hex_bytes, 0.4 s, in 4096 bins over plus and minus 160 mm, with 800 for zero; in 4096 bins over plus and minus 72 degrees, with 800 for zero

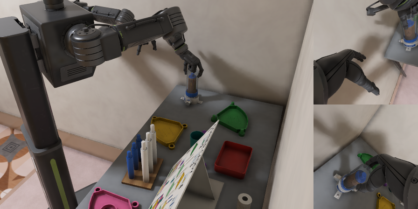R 149 657 1239, 0 100 0, 89 0 -45, 50, tips 12 8 104, 20 70 105, 5 70 105, -8 33 52, -18 33 47. L -69 593 1371, 0 100 0, -82 0 -57, 81, tips 13 11 103, 20 -89 104, 5 -89 105, -9 -34 56, -18 -32 50. Base. Camera 810, -2 55 83, 100 3 0

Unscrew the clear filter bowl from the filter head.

7FB8007FC80A8053359098008008008008008008008008008027FE7D97FE80E7DC8018047FE800800800000800800800800800800800800800800800800800800800800800800
